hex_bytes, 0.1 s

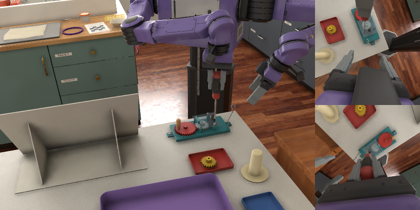R 171 528 968, -1 100 -1, -97 -1 24, 30. L 297 563 957, -46 87 16, 31 -1 95, 80. Base. Camera 730, -3 52 85, 100 6 0

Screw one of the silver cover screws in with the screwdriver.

8047FA80680480269CC9180080080080080080026E800800800
